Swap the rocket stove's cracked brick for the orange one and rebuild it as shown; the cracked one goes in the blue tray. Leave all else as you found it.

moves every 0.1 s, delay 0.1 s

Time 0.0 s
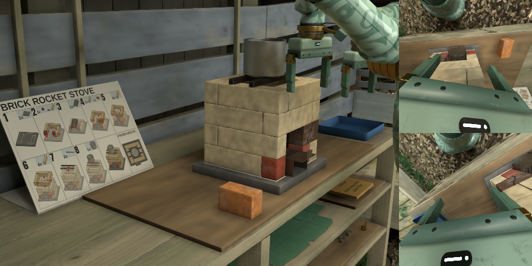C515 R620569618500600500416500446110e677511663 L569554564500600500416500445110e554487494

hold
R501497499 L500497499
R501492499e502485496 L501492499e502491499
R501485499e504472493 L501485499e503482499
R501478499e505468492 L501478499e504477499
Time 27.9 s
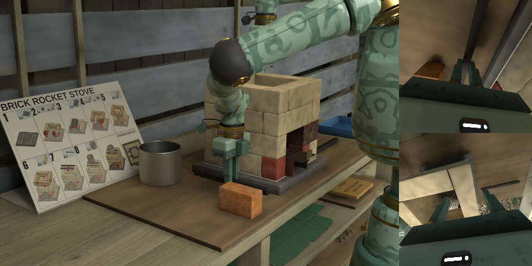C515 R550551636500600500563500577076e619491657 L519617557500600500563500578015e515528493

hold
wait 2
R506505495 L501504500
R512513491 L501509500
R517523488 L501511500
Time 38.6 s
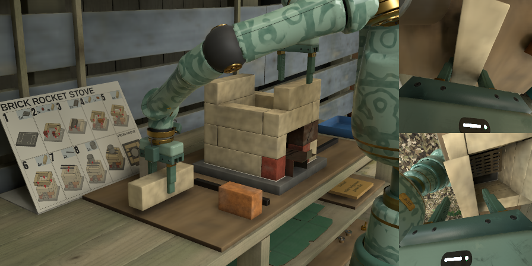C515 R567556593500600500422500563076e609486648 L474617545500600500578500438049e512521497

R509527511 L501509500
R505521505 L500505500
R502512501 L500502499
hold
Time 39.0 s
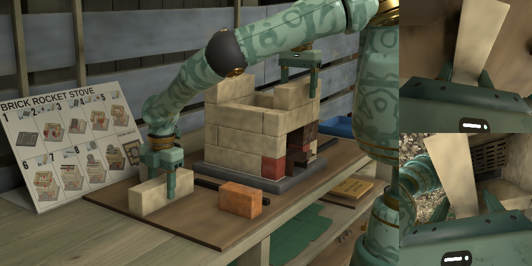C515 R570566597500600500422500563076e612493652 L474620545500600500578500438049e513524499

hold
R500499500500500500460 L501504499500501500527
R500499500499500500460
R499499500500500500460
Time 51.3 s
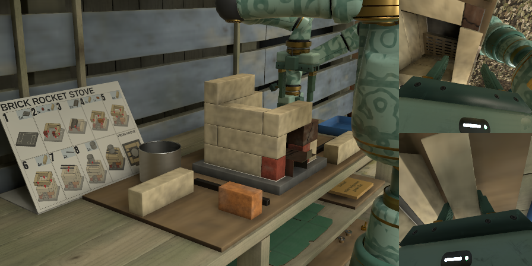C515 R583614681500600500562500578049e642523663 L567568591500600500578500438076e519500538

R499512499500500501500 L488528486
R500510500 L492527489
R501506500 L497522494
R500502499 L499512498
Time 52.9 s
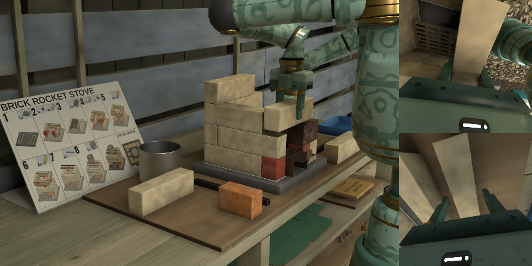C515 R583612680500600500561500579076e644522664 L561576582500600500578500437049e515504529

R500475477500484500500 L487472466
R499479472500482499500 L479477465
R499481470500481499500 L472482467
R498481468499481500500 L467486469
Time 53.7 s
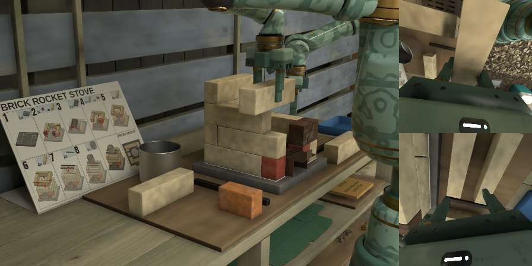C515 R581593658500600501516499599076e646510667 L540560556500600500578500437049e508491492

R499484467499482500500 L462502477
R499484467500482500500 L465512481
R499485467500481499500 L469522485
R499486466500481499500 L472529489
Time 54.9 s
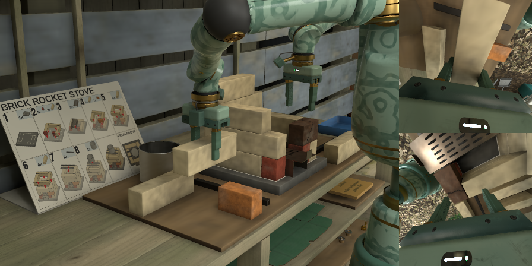C515 R576579613500600500435500576076e625502661 L501595539501600500578499438049e512505476

R498508478500488500500 L485536487
R500506487499493500500 L491529488
R501503494499497500500 L496521490
L499510494
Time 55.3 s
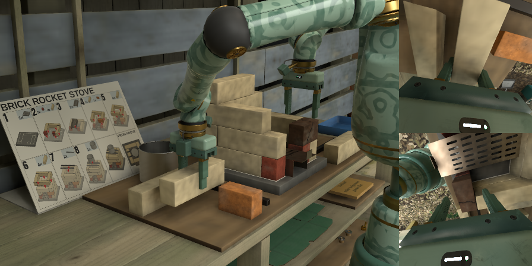C515 R574582603500600500423500563076e617504656 L494611534500600500578500437049e512512479

L500502498
hold
hold
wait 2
R501499500
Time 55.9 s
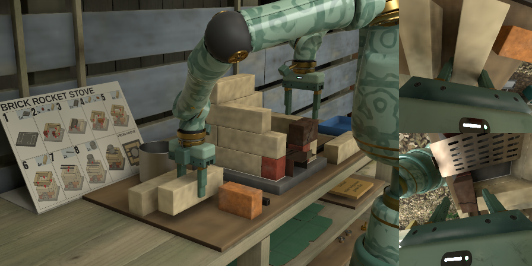C515 R574582602500600500422500563076e617504656 L494614532500600500578500437049e513514479

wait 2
R501507501 L501503500
R501516501 L501508501
R501524501 L501511501
R501528500 L500511501
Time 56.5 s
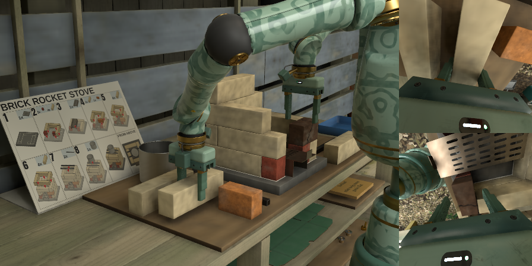C515 R575587603500600500422500563076e617506655 L494617533500600500578500437049e513515480

R501526500 L500509500
R501520500 L501506499
R501510499 L501502500
hold
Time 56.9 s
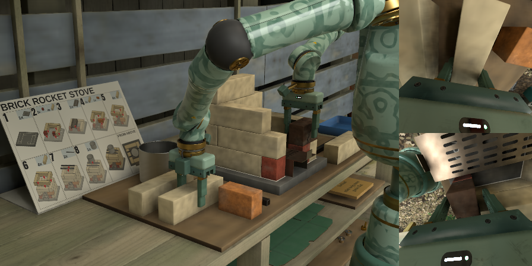C515 R575597603500600500422500563076e617513654 L494620533500600500578500438049e513518482

R500500500
R500500501500500500460 L501503500500500500527
R500499501500500500460
R500499500500500500460
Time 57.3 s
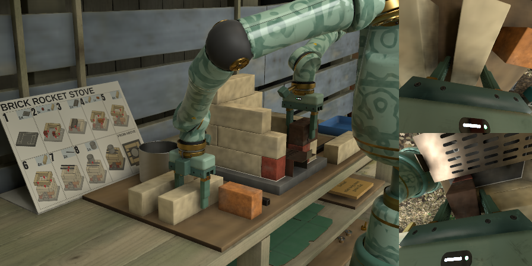C515 R575598603500600500422500563049e617513654 L494621533500600500578500438076e513518482

R500499499500500500490
R501497499500500500490 L500497499
R503489498500500500490 L500487499
R506481497 L500476499
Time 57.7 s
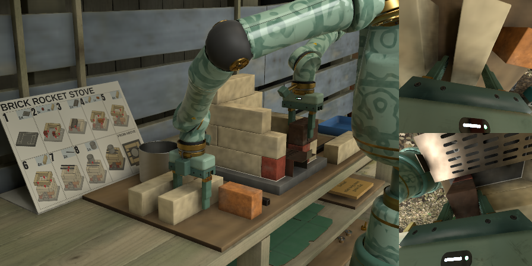C515 R575597603500600500422500563049e617513654 L494620533500600500578500438076e513518482

R516482496500504500500 L501469500500498500500
R526487499500508500500 L503469499500495500500
R534493511500511500500 L506477498500490500500
R538497525500514500500 L508485498500485500500
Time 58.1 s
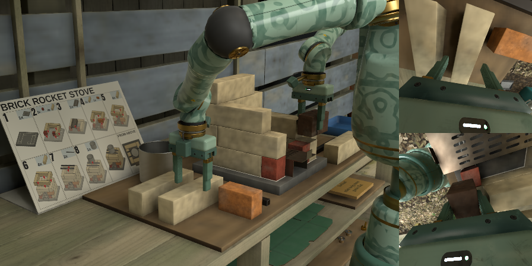C515 R583590602499600500428500569049e621510657 L494607532500600500581500442076e513512477

R536500536500516499500 L510489498500482500500
R533502542500517499500e550492521 L512491497500481499500
R528503545501517499500e551492517 L513494497500481499500
R525504548501517499500e553495512 L514496497500481500500
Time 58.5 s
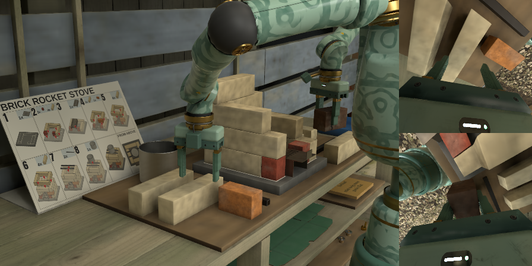C515 R599591618499600499447500584049e641508666 L499603531500600500594500466076e514510472

R524506549500517500500e553495508 L515496498500482500500
R523506549500517500500 L516497499500482500500e501498496
R522506550501517499500 L516498498500481500500
R522506549501518499500 L515498498500481499500
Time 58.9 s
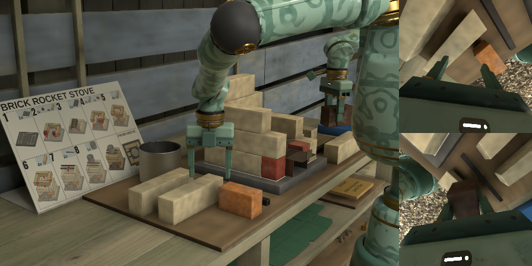C515 R610594639500600499470501595049e664506670 L505602531499600500600501494076e515509469

R522506549500518500500 L516500498500482499500
R522506549500517500500 L515500499500482500500
R522507549501517500500 L515500498500481500500
R522507549501517500500 L515500498500481500500
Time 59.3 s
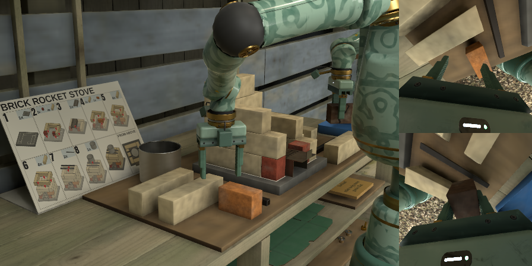C515 R620597661500600499497501600049e680504668 L512602530500600500597500523076e516510467

R522507549501517500500 L515501498500482500500
R521508548500517500500 L515501498500482499500
R522509549500517499500 L514501498500481499500
R522509549501517499500 L513502498500481500500
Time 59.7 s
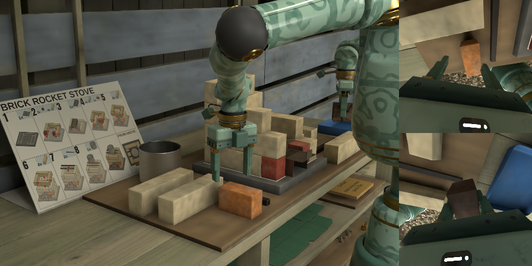C515 R631601682500600499523501597049e687505666 L518602529500600500587500550076e517512466

R521509548501517500500e496503501 L513503498500482500500
R521509548501518500500e491504502 L513503497500482500500
R521509548501517500500e485507504 L511503497500484500500
R520509546501516500500e483511503 L508503497500488499500
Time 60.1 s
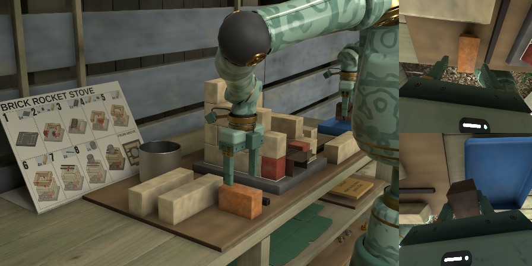C515 R641605704500600499548501588049e686506666 L524603528500600500570500572076e518514464

R517507539501514500500 L504503498500493499500
R513505529501510500500 L501501499500497500500
R506502515501505499500
R501500504500502499500
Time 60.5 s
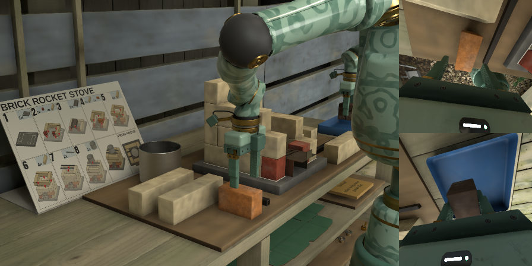C515 R648609719499600500563500577049e678512667 L525604527500600500563500578076e518515464

hold
hold
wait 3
R499499499
hold
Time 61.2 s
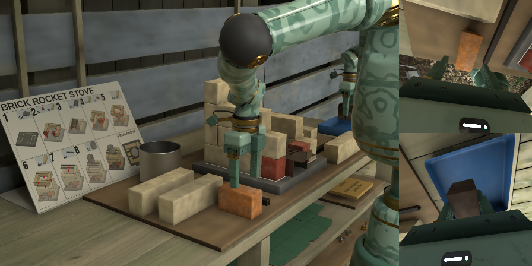C515 R648609719500600500564500577049e677512667 L525604527500600500563500578076e518515464

hold
hold
R501508500 L502508499
R501517500 L504518498
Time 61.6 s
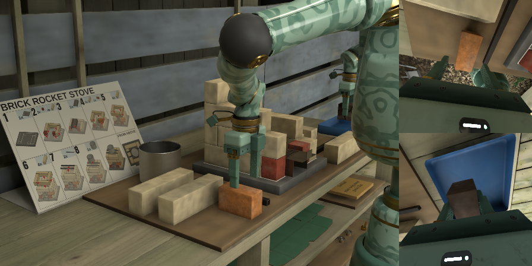C515 R648609719500600500564500577049e677512667 L525605527500600500563500578076e518515464

R500524500 L505527498
R499526500 L504531498500499500500
R500522500 L503527499
R500514500 L501520499e499508508
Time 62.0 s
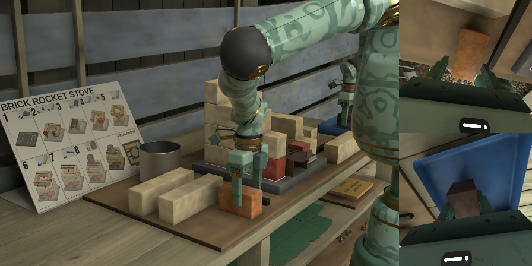C515 R648620719500600500564500577049e671520666 L527617526500600499562500578076e519520467

R501506500 L500511499
hold
L501500501
R501505499499500501527 L501499501500500500460
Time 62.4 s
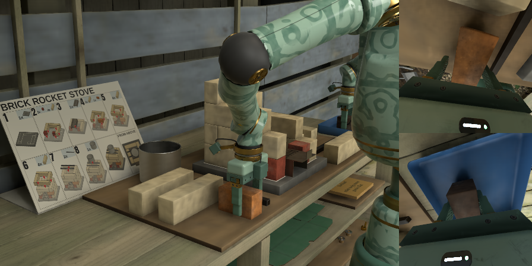C515 R648622719501600501564499577049e668524665 L527621526500600500562500578076e519522469

L500499501500500500460
R500502500 L500499501500500500460
L500499500500500500490
R500497499 L500498500500500500490
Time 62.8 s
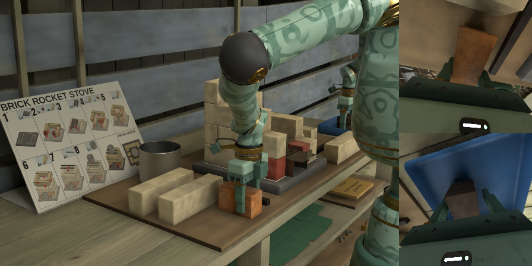C515 R648623719500600500564500577076e668525665 L527621526500600500562500578049e519523469

R500490499 L500488500500500500490
R500482500 L501476501500502500500
R501474500 L506464505500508501500
R500470499 L513456509500514500500
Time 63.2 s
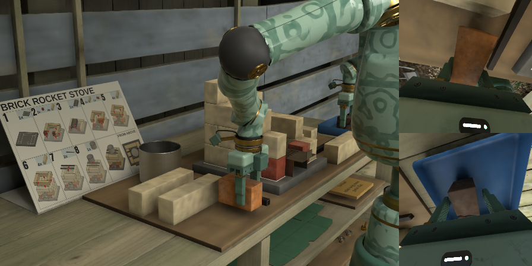C515 R648618719500600500564500577076e671521666 L528614527500600500564500577049e518520467

R494472497 L517454513500517500500
R487477493 L519455516500519500500
R477483489500499500500 L520456517500520500500
R468488485 L522457518500520500500
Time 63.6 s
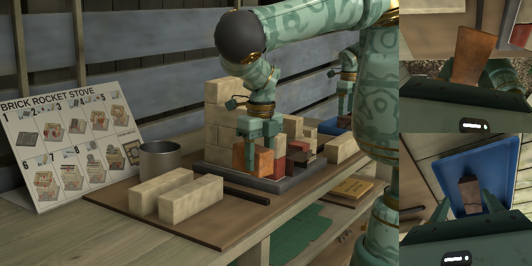C515 R644607717500600500564500577076e677512667 L535594532500600500582500557049e516513468

R464493482 L524459519500520500500e488486525
R464496481 L525463521500519500500e487486532
R463498481 L527471526499519500500e487492544
R462498481 L530480531500520500500e489496553
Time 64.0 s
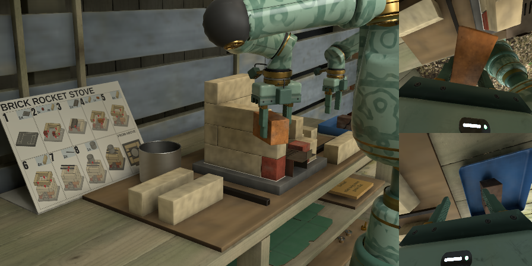C515 R628604710500600500564500577076e673509668 L546578541499600500595501531049e512507478

R463498481 L532490535500520499500e493500560
R464498481 L532497537500519499500e498503562
R463499481500499499500 L531502538501519500500
R463498481 L529505540501519500500
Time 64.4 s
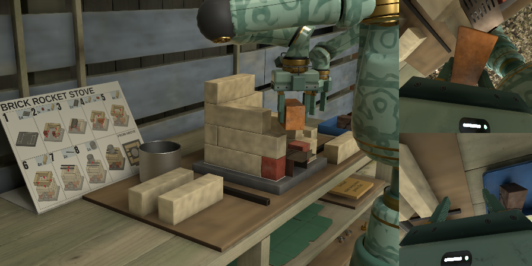C515 R611603702500600500564500577076e664510669 L560574557500600499600500501049e509507504

R463498481 L527509541501519499500
R463498480 L525512541501519499500
R463498480e470500495 L520515542501519500500
R463499481 L514518544501519500500
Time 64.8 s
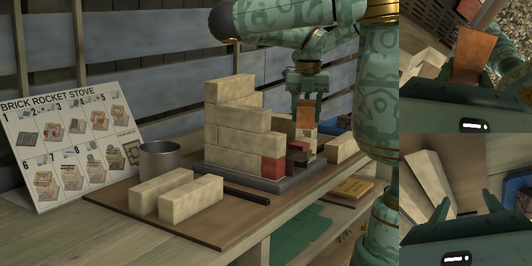C515 R594603694500600500563500578076e652511668 L572579574500600499596500472049e515510528

R465501482 L509520544501519499500
R468502484 L505520543502519499500
R475504488 L502519538502517500500
R483506491 L500515531501513500500
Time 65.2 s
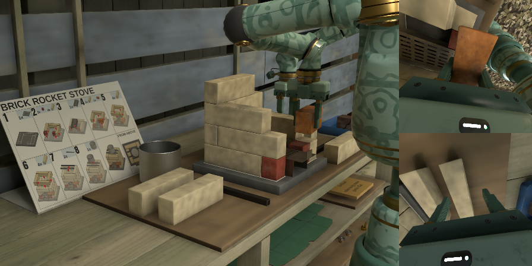C515 R579604687500600500563500578076e639512665 L576588593500600499584499446049e525513543

R492504495 L500509520501508500500
L500503508
L499501502
L499500500501500500500
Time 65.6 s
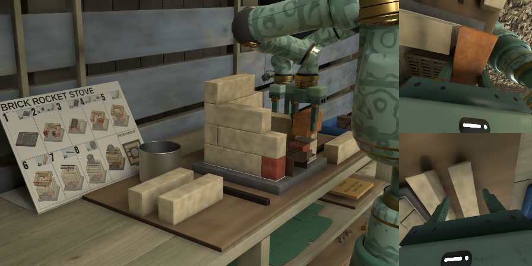C515 R576605686500600500563500578076e634514663 L576591600500600499578500438049e530514549

hold
hold
hold
hold
R506506496 L498502502
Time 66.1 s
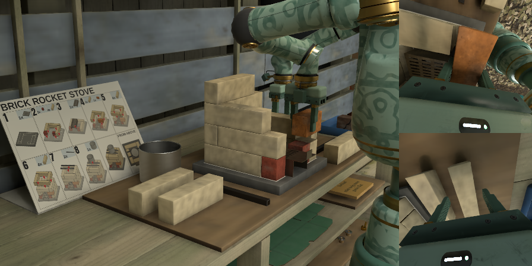C515 R576605686500600500563500578076e634514663 L576592600500600500578500438049e530515549

R511514492 L495507503
R515524490 L496511503
R516530489 L498512502
R511528492 L499510501
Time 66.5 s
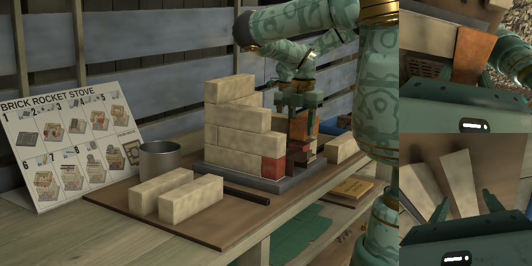C515 R581613683500600500563500578076e637517663 L574596601500600500578500438049e530516549

R505521495 L501507500
R502511498 L500503499
R501503499 L500500499
hold
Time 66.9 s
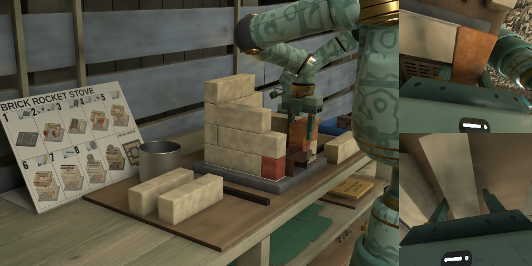C515 R583621681500600500563500578076e637523661 L574598602500600500578500438049e531519549

R500500500500500500460 L501500500500500500527
R500500500500500500460
R500499499500500500460
R501499500500500500490 L500499499
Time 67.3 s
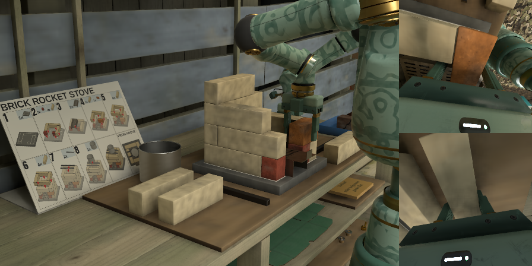C515 R583621681500600500563500578049e637523661 L574599602500600500578500438076e531519549

R501498500500500501490 L500497499
R501492500500500501490 L500487499
R500485499 L500475499
R500476495 L498467498
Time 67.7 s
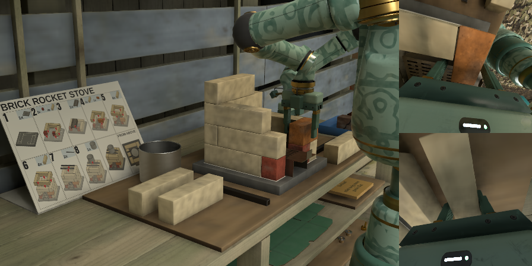C515 R583619681500600500563500578049e638522662 L574595601500600500578500438076e531517549

R502469489 L494463494
R504465483 L484464485
R505466476 L475467476
R504468471 L469469471
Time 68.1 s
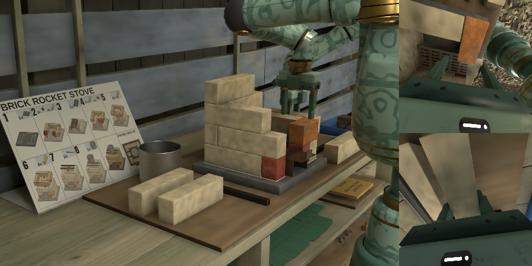C515 R584607675499600500563500578049e643513666 L569579597500600500578500438076e525507545

R503471469 L466472469
R502473467 L464474467e479482456
R501475465500500499500 L463478466
R500476464 L462485465
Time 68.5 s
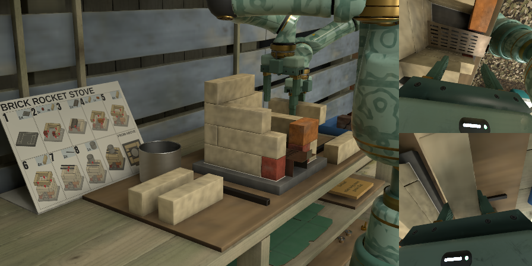C515 R584595662499600500563500578049e648506668 L553567584500600501578500438076e514497528

R499476464 L461494463
R498476464 L461505463
R497477464 L462515465
R497477464e486488497 L465525469
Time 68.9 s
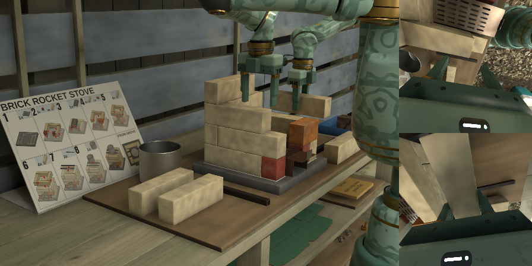C515 R583585646500600501563500577049e646501668 L536566569500600501578500438076e509494507

R496478465e484487496 L467531471
R493480468 L468534472
R489483470 L468535473
R483490474 L469536473
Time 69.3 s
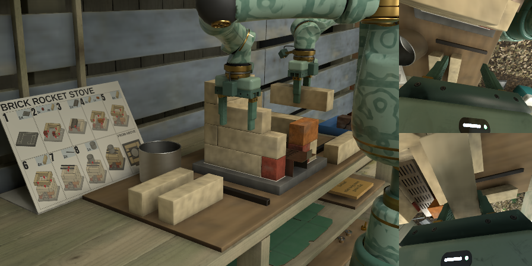C515 R580577632500600500563500577049e639496667 L521580557500600500578500438076e508499492

R478496478 L469535474
R479501483 L469535474
R484502489 L470534474
R492501494 L474529478
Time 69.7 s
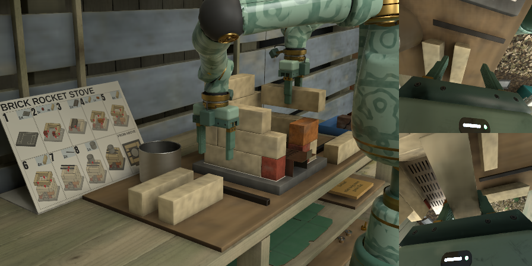C515 R571576623500600500563500578049e628497662 L507596546501600500578499438076e510505483

R498499498 L480522483
L489513490
L496505496
L499501499
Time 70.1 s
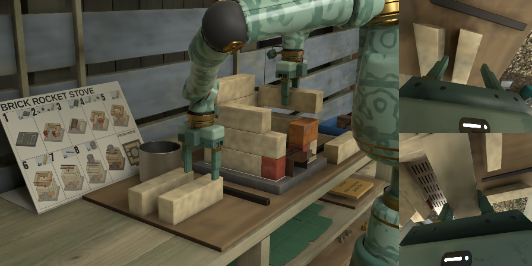C515 R570577623500600500563500578049e626498661 L499605539500600500578500438076e511509481

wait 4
L501499500
hold
L501499500
hold
hold
R497501500 L496506494
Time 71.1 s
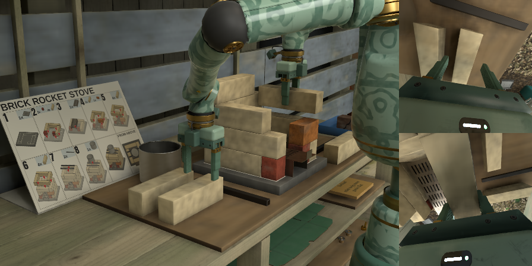C515 R570577623500600500563500578049e626498661 L499605539500600500578500438076e511509480

R493506500500499500500 L492514489
R494510499 L489524486
R497511499500500500500 L489530485
R499509500 L493527489
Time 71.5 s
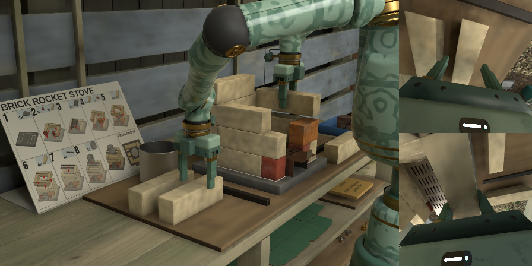C515 R568580623500600500562500578049e624500660 L496611536500600500578500438076e512512480

R501506500 L497521494
R501502500 L499512498
hold
hold
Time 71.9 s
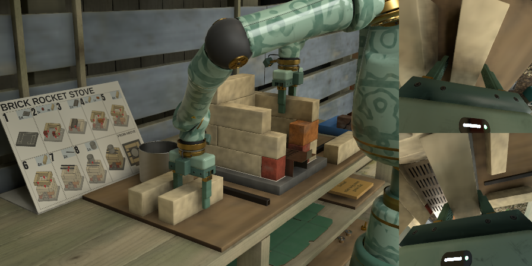C515 R567583623500600500563500578049e623502660 L494621533500600500578500438076e513518482

R501501499500500500527 L500499500500500500460
L500499500500500500460
L500499500500500500460
R500500500 L500500499500500500490
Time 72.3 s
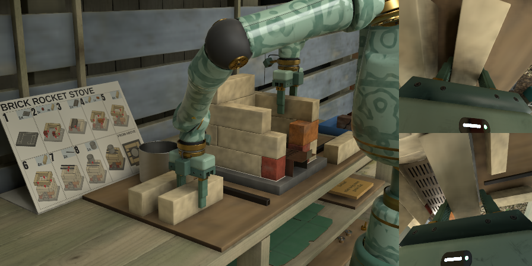C515 R567583623500600500562500578076e623502660 L494621533500600500578500438048e513518482

R500498500 L500498499500500500490
R500491500 L500489499500500500490
R501482500 L502477501
R502473500 L509464503
